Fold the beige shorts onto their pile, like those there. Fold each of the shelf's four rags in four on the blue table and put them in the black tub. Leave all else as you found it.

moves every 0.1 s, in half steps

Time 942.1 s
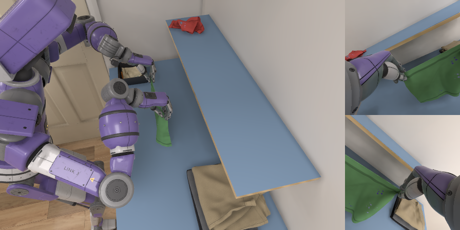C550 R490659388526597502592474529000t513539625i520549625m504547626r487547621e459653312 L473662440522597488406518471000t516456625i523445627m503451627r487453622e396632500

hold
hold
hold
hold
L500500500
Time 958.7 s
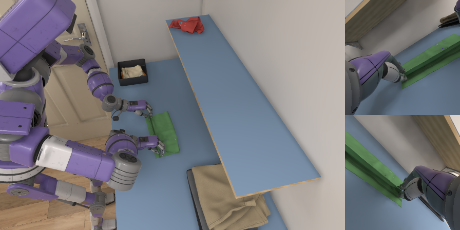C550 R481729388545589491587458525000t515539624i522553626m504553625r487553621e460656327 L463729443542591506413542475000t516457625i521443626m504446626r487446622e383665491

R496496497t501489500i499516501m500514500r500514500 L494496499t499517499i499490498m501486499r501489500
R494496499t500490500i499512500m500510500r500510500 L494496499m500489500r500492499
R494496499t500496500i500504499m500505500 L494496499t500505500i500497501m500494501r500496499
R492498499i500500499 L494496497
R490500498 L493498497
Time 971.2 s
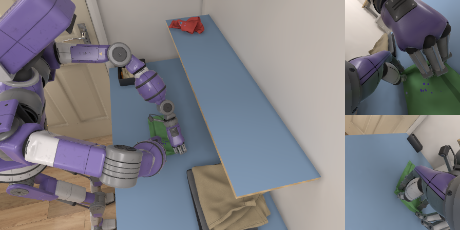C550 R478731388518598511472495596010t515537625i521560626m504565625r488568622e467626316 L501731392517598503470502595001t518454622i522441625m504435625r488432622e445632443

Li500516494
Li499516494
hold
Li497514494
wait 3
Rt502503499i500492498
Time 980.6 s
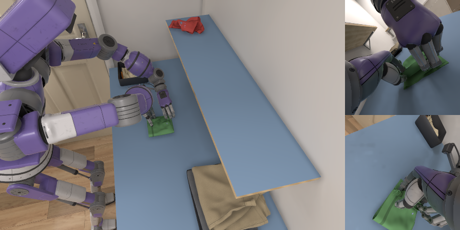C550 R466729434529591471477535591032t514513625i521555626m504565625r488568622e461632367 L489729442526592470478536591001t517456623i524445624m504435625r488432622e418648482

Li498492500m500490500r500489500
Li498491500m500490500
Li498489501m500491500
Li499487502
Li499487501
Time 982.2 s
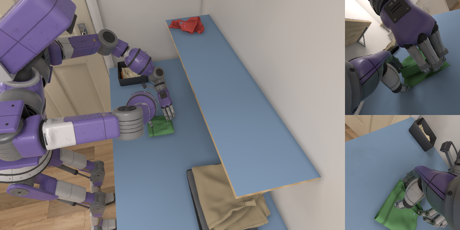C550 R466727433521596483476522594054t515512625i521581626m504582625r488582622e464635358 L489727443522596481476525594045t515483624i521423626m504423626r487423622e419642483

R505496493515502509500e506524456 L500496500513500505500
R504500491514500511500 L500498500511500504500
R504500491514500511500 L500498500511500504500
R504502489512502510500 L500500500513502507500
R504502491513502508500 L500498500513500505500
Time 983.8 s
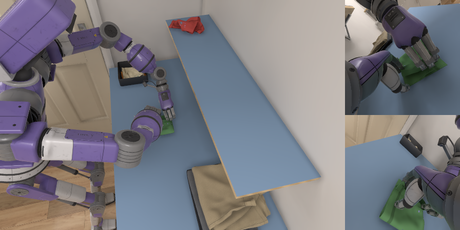C550 R467729431506600505475497597054t515512625i521582626m504582625r488582622e464647341 L489727443515599500475503597045t515483624i521423626m504423626r487423622e425632480

R496500511 L499500508
R495500513 L498502510
R495500517 L498502510
R496500520 L496500509
R496500520 L496500509
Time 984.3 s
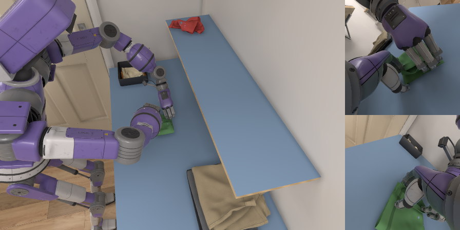C550 R466729435506600504475497597054t515512625i521582626m504582625r488582622e463648345 L488727446515599500475503597045t515483624i521423626m504423626r487423622e424632481

R494500519 L498502510
R494500519 L498502510
R497502516 L498500510
R498500512e500498512 L499500508
R498500510e500496510 L499500506
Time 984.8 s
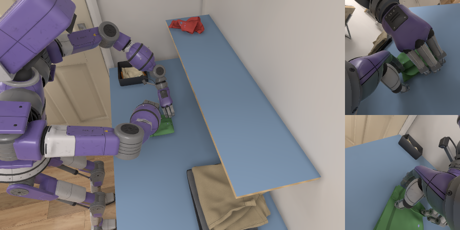C550 R465729440506600504475497597054t515512625i521582626m504582625r488582622e462648349 L487727448514599500475504597045t515483624i521423626m504423626r487423622e423632482

Re499498506
R500500502
hold
hold
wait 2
R499500504 L499502504
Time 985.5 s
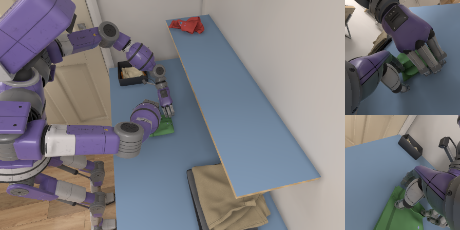C550 R465729440506600504475497597054t515512625i521582626m504582625r488582622e462648350 L487727449515599500475503597045t515483624i521423626m504423626r487423622e423632482

R499500508 L498502510
R495500513 L495502513
R495500517 L495502515
R495500517 L494504519
R494500519 L494504521
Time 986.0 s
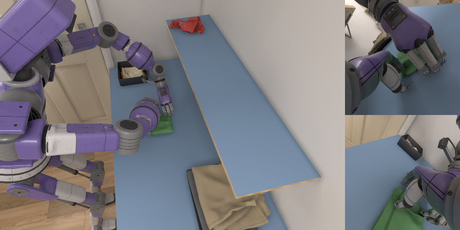C550 R464729445506600504475497597054t515512625i521582626m504582625r488582622e461649353 L486728453514599500475503597045t515483624i521423626m504423626r487423622e422633484

R494502521 L494502521
R496502520 L494500521
R496500520 L494502519
R497498518 L497502518
R495500513 L497500514
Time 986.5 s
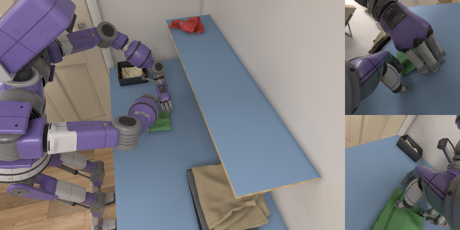C550 R463729450506600504475497597054t515512625i521582626m504582625r488582622e459650358 L485728458515599500475503597045t515483624i521423626m504423626r487423622e420634485

R498500510 L496500511
hold
R500500502 L500500502
hold
hold
L500492502
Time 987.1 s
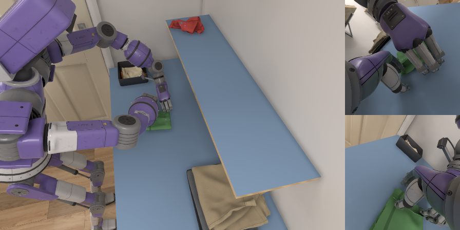C550 R463729451506600504475497597054t515512625i521582626m504582625r488582622e458650360 L484728459514599500475503597045t515483624i521423626m504423626r487423622e419634486

L499484506
L499478506e490490512
L497476504e490490512
L500474502e490488510
L502476498e493490507
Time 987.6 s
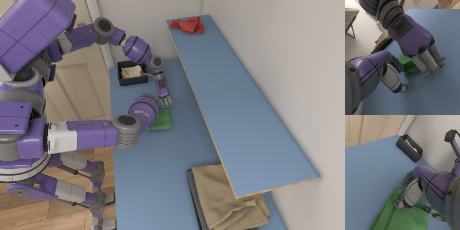C550 R463729451506600505475497597054t515512625i521582626m504582625r488582622e459650360 L484722460515599500475503597045t515483624i521423626m504423626r487423622e417631488

L500488498
hold
hold
hold
L501500492t500495500i500506500m500506500r500505500
L503500486500502500500t500489500i500511500m500511500r500511500
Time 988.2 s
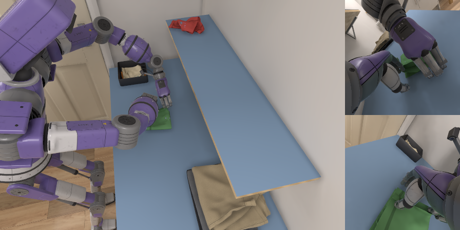C550 R463729451506600504475497597054t515512625i521582626m504582625r488582622e458650360 L485721459515599500476503597040t515481624i521426626m504426626r487425622e416630489

L504498478502502502500t500488500i500513500m500513500r500512500
L503498472504502503500t500489500i500512499m500513499r500513500
L504498468504504503500t500492500i500506499m500506499r500506500
L506498469502504502500t500497500i500504500m500504500r500505500
L506498467502504502500t500497500
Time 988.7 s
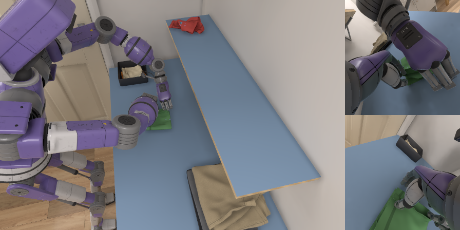C550 R463729451506600504475497597054t515512625i521582626m504582625r488582622e458650360 L486720451512599502479501598013t515467624i521440625m504440625r487439622e420628486

L504500466504504503500t500497499i500502500m500501500r500506500e514500488
L506500467503504505500t501488497i500506498m500504499r500506500e515502486
L506502467503504505500t500499500i501500500m500501500r500499500
L508506469505504505500t500502501i500499500
L506514471505504505500i500497501m500498500
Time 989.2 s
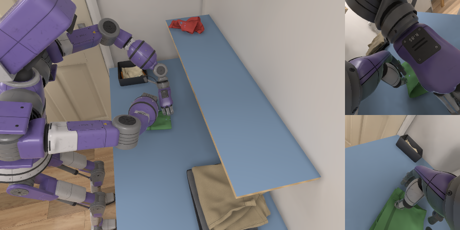C550 R463729451506600504475497597054t515512625i521582626m504582625r488582622e459650360 L487721443508600506482496598007t515464624i521442625m504442625r487441622e425628481

L504522478503504505500m500499500
L502528488504502503500
L501530494
L500528498
L500524500
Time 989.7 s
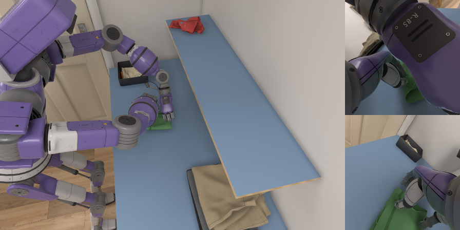C550 R463729451506600504475497597054t515512625i521582626m504582625r488582622e459650360 L487729440506600507484494598009t515465624i521441625m504441625r487440622e429633476

L500518500
hold
hold
hold
Lt498516500
Lt496529500
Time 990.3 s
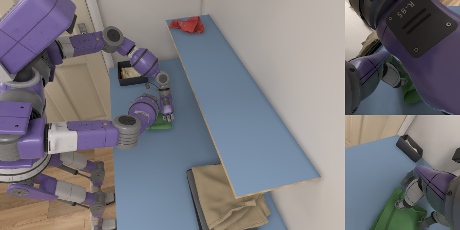C550 R463729451506600505475497597054t515512625i521582626m504582625r488582622e459650359 L488730440507600507484494598012t515468624i521441625m504441625r487440622e429635476

Lt495533500
Lt496522500
Lt497514499
Lt498511498
Lt498510498
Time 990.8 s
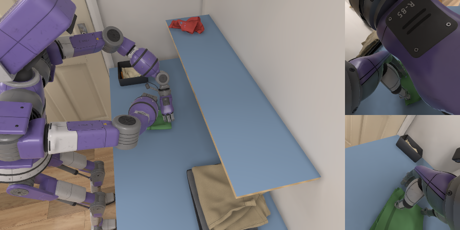C550 R463729451506600505475497597054t515512625i521582626m504582625r488582622e459650359 L488730440507600507484494598048t509504624i521441625m504441625r487440622e429635476

hold
hold
hold
Rt501509500
Rt502522500
Rt501520501
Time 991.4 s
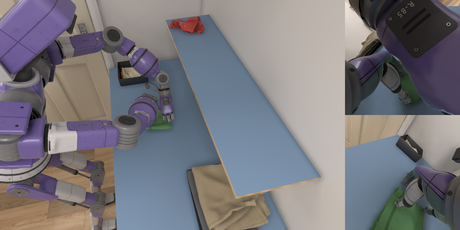C550 R463729451506600505475497597046t516520625i521582626m504582625r488582622e459650359 L488730440507600507484494598055t508511623i521441625m504441625r487440622e429635476

Rt502518500
hold
Rt501506499
hold
hold
hold
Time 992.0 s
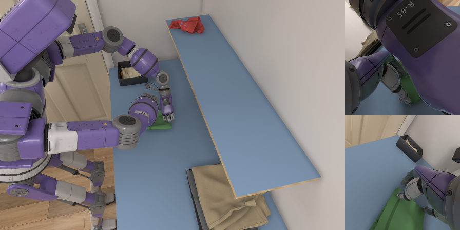C550 R463729451506600505475497597028t518539625i521582626m504582625r488582622e459650359 L488730440507600507484494598055t508511623i521441625m504441625r487440622e429635476

R498488500 L500492502
R494476499 L500480502
R493468493 L500470500
R494468489 L500470500
R496480491 L500482500
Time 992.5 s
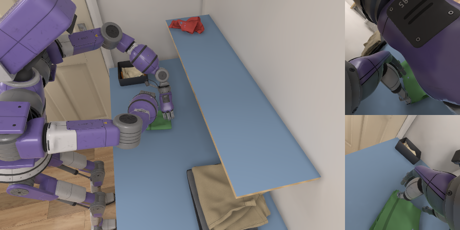C550 R461723449506600505475497597027t518539624i521582626m504582625r488582622e462645357 L488725440507599507484494598055t508511623i521441625m504441625r487440622e428630477

hold
hold
hold
R499494482500502500500t497488500i500497500m500497500r500497500 L500498498t507494502i500487500m500485500r500485500
R499486459500504500500t497486500i500492500m500492500r500492500 L501496494498502502500t507489502i500484500m500484500r500484500
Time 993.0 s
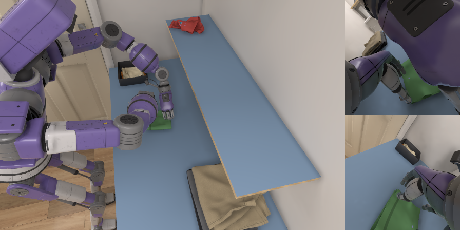C550 R461721446506600505477497597031t517533625i521580626m504580625r488581622e463644355 L487724440506600507484494598059t511507624i521434625m504433625r487433622e428629478

R499478439498506500500i500488500m500488500r500488500 L502494488t506486501
R498474422498508500500t499498499i500500499m500501500r500496500 L503494486498500502500t502489500
R500470411498510500500t501512497i500498499m500502500e520460416 L503494486t501490500
R502470403496512501500t500499500i500496500m500496500r500497500 L503496486496500501500t500488500
R506470403496514501500t501506498i500492499m500494499 L500498488t500492500
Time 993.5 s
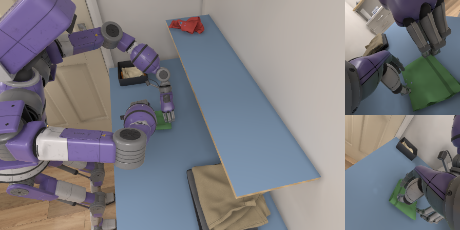C550 R461713423507600502486499599026t515531623i521571625m504573625r488572622e468635334 L488722436505600504484497599048t515488625i521425625m504425625r487424622e429630476

R510470402497516504500t501516494i499486497m500491498 L498500487498500502500t501490499i500505499m500503499
R512468401499522504500t500495501i500499500m500499500 L498498487t500498500i500499500m500499500
R512470401499528506500t499496502i500501501m500500501 L496500487500502502500t500496500i500501500m500501500
R514472403499530506500t499485504i501505502m500500501e470480399 L494500487500502502500i500497500m500498500
R518472402499532506500 L494500487498500502500t500498500i500499500m500499500
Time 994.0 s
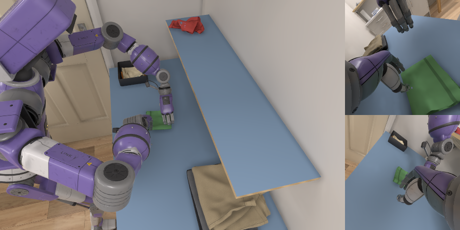C550 R465705396504600501510499599024t515529624i521567625m504569625r488569622e463630305 L487722433504600503485497599042t515482624i521426625m504425625r487424622e430629475

R520474402499530506500 L492500488498500502500
R522476402499530506500i500501500 L490502488498502502500
R525478409499532506500 L490500488500502502500
R526480413501534506500 L490500488
R527482420501534504500e444484439 L490500488498500502500
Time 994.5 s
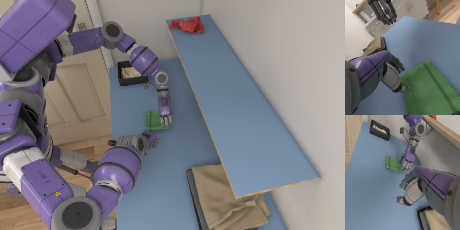C550 R471699370498600501540499592028t515525624i521568625m504568625r488569622e448626281 L485722429502600502486498599042t515482624i521425625m504425625r487424622e430629475

R527484422501534504500 L488500488
R528486424503534505500 L488500490498502502500
R530488426503534505500 L487500492
R529488432501532504500 L486500489
R528488438501528504500 L487500492500500502500
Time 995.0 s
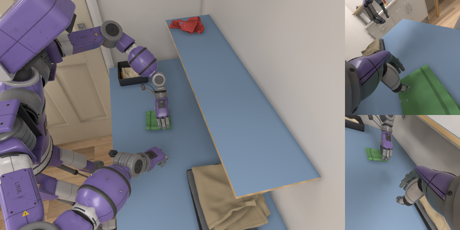C550 R478695351495600505566499575028t515525624i521568625m504568625r488569622e433624268 L481722426501600501487500599042t515482624i521425625m504424625r487424622e430628476

R523492451501522504500 L489500494
R519494463502518502500 L493500497
R510498481
hold
L500500500
R500500500
hold
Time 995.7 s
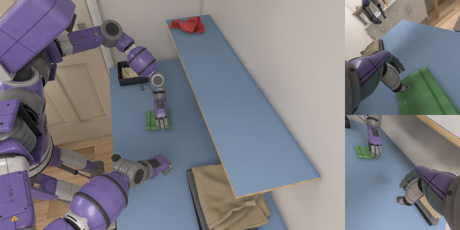C550 R482694344494600507574500567028t515525624i521568625m504568625r488569622e428623265 L479722426500600500487500599042t515482624i521425625m504424625r487424622e429628476

L496502497500502500500
L495506495
L491512494500504500500
L491516494502506500500
L493520495
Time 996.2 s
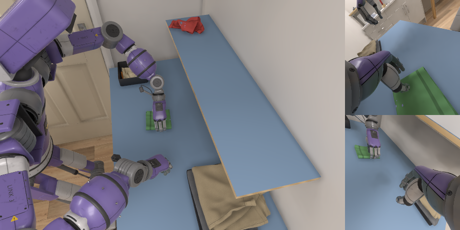C550 R482694344494600506574500568028t515525624i521568625m504568625r488569622e428623265 L478725424500600501491499600042t515482624i521425625m504424625r487424622e430629476

L495522495502504500500
L496522497
L500520500
L500518500
L500512500
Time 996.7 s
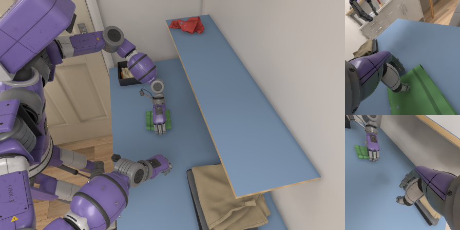C550 R482694344494600506574500568028t515525624i521568625m504568625r488569622e428623265 L477731424500600502492498600042t515482624i521425625m504424625r487424622e430633474

hold
hold
L500504502t500497500i500502500m500502500r500504500
L499502506t500495500i500504500m500504500r500506500
L499502508i500504500m500504500r500506500
L499504506t500496500i500504500m500504500r500506500
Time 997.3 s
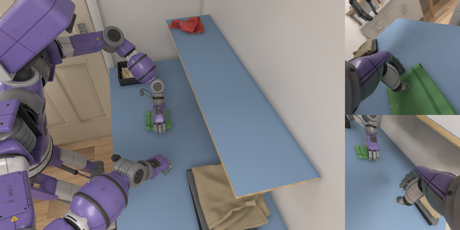C550 R481694344494600506574500568028t515525624i521568625m504568625r488569622e428623265 L477731425500600502492498600035t515478624i521428625m504428625r487430622e430633474

L499502506t500496500i500504500m500504500r500506500
L499502506i500504500m500504500r500506500
L499504506t500496500i500504500m500504500r500506500
L499502508t500496500i500504500m500504500r500506499
L499502508t499496500i500504500m500504500r500506499
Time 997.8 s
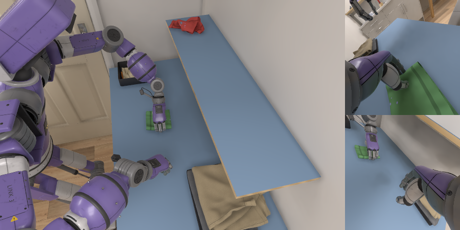C550 R481694344494600506574500568028t515525624i521568625m504568625r488569622e428623265 L477731426500600502492498600023t515472624i521434625m504434625r487439622e429633475

L499504506t500496500i500504500m500504500r500506500
L499502506t500497500i500504500m500504500r500505500
L499502508t500497500i500505500m500505500r500505500
L499504508t500496500i500505500m500505500r500506500
L499502506t500496500i500505500m500505500r500505500
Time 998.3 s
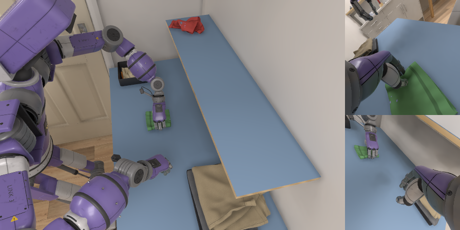C550 R481694344494600506574500568028t515525624i521568625m504568625r488569622e428623265 L477731428500600502492498600012t516467624i521440626m504440625r487447622e429634476

L499502504i500506500m500505500r500506500
Lt500496500i500506500m500505500
Lt499496500i500507499m500505500
Lt499495500i500508499m500506500
Lt499498499i500507498m500507499
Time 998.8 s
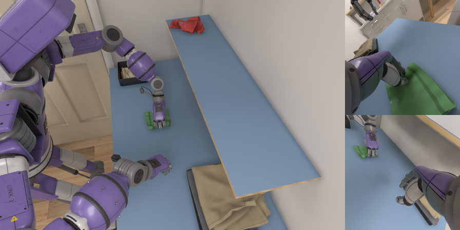C550 R481694344494600506574500568028t515525624i521568625m504568625r488569622e428623265 L477730428500600502492498600004t516465625i522446626m504445627r487452622e429633476

L500504502t499499499i500507498m500508499
Lt500493498i499505498m500503498
Lt501485496i499507497m501503497
Lt501479494i498510496m501504497
Lt501479493i498512496m501505497
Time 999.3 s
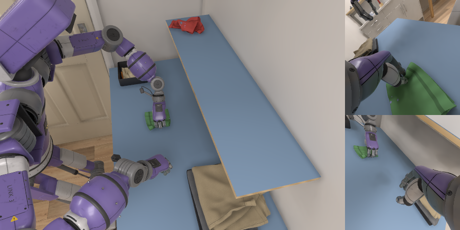C550 R481694344494600506574500568028t515525624i521568625m504568625r488569622e428623265 L477730429500600502492498600001t516464625i522448626m504448626r487453622e429634476

hold
Li499513495
Lt502480493m500507497
hold
L500500502
L500496502i499513495
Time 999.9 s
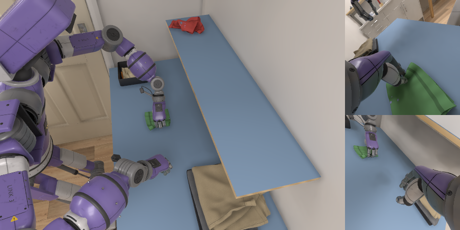C550 R481694344494600506574500568028t515525624i521568625m504568625r488569622e428623265 L477730429500600502492498600000t515463625i521448626m503448626r487453622e429633476

L500488502
L499482504
L499476506
L499474506
L499476506
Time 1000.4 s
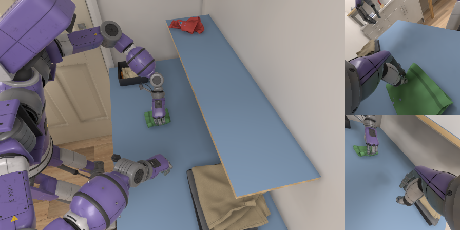C550 R482694344494600506574500568028t515525624i521568625m504568625r488569622e428623265 L477725430500600502492498600000t515463625i521448626m503448626r487453622e428629478

L500474508e491490515
L500474510
L500476510
L500474510
L498478512
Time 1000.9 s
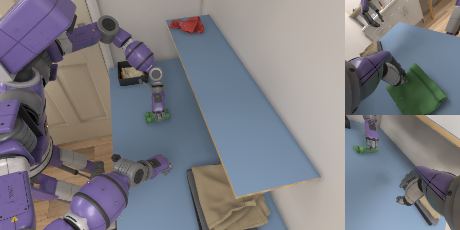C550 R482694344494600507574500567028t515525624i521568625m504568625r488569622e427624265 L477718433500600502492498600000t515463625i521448626m503448626r487453622e425626481

L499478514
L497478516
L499478516
L499480516
L499482516
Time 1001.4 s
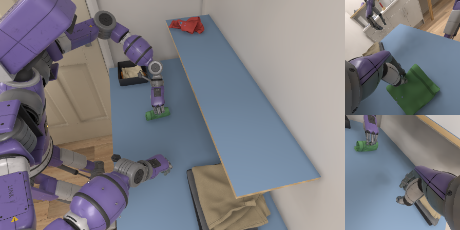C550 R482694344494600506574500568028t515525624i521568625m504568625r488569622e427624265 L476712437500600502492498600000t515463625i521448626m503448626r487453622e423622484

L499482516
L497486514e486500512
L498490512e488508510
L499496508e493506507
L499498504
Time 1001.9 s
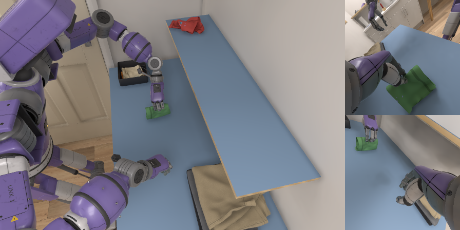C550 R481694344494600506574500568028t515525624i521568625m504568625r488569622e428624265 L476709440500600502492498600000t515463625i521448626m503448626r487453622e420621487

hold
L502498500
hold
hold
L499488506500498500500
L499472514500496500500
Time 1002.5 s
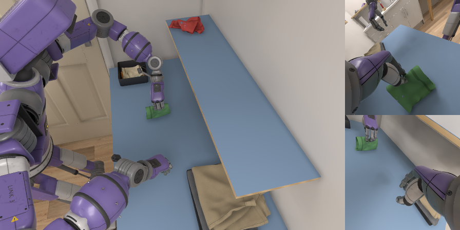C550 R482694344494600506574500568028t515525624i521568625m504568625r488569622e427624265 L476708441500600502491498600000t515463625i521448626m503448626r487453622e419621487

L497458526498492500500
L496450534498490500500
L494456542498484502500
L495466546498478502500
L497476548498474500500
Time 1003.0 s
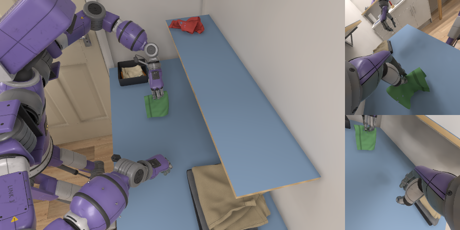C550 R482694344494600507574500568028t515525624i521568625m504568625r488569622e427624265 L475697450500600500478500598000t515463625i521448626m503448626r487453622e411615493

L497482548500474500500e457500524
L495484550500472500500e455502524
L494484552500470500500e455502522
L497486550500472500500e458502519
L494488552500472500500e465502516
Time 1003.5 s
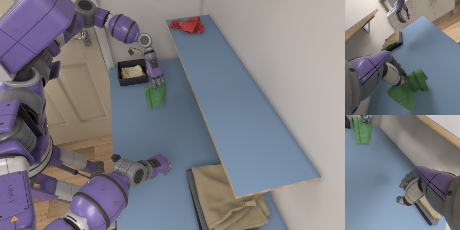C550 R481694344494600507574500568028t515525624i521568625m504568625r488569622e428623265 L474692464500600500453500589000t515463625i521448626m503448626r487453622e399615499

L494490554500472500500e465498514
L494490552502472500500e465498512
L496492554502472500500e463504511
L496492554500472500500e468508510
L493494558500472500500
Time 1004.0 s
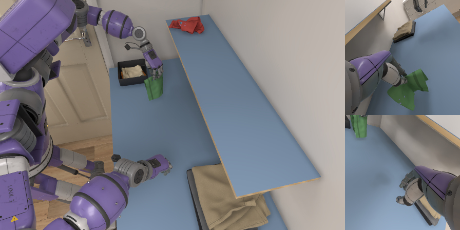C550 R482694344494600506574500568028t515525624i521568625m504568625r488569622e428623265 L472690479500600500431500573000t514463625i521448626m503448626r487453622e389616503

L494494556500472500500
L494498556500472500500
L493498558500470500500
L494500556500472500500t503479493
L493500558502472500500e477510504
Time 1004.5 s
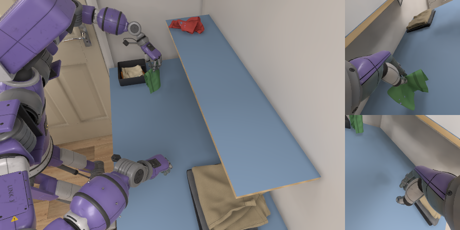C550 R482694344494600507574500568028t515525624i521568625m504568625r488569622e428623265 L470689494500600500415500552000t514463625i521448626m503448626r487453622e382616505

L493500558502472500500
L491500557500472500500
L491500559500470500500t503479492m502508496
L491500557500472500500i499514495
L491500557500472498500
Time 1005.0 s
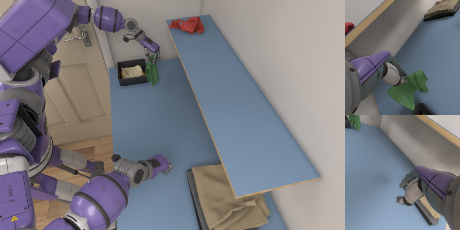C550 R481694344494600506574500568028t515525624i521568625m504568625r488569622e428623265 L468689510500600500404500527000t514463625i521448626m504448626r487453622e377618505

L491502561502472498500m500508496
L493500562502472500500
L491500561500472500500
L491502561500472500500
L490502563500472500500
